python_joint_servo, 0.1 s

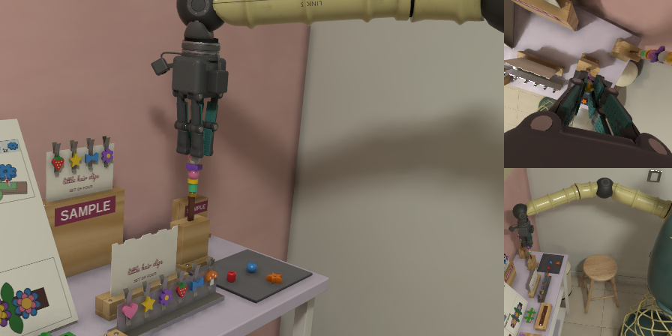R joints 103 -7 70 51 113 82 26, 878 244 217, 0 0 -100, 47 -88 0, 13. Torso joints 633. Camera -65 674 435, 84 -49 -24, -48 -87 8
arm.servo_j([1.792, -0.123, 1.226, 0.889, 1.980, 1.434, 0.457])
arm.gripper.move(0.013)
torso.move(0.633)

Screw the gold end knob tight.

arm.servo_j([1.817, -0.131, 1.172, 0.894, 2.039, 1.406, 0.909])
arm.gripper.move(0.009)
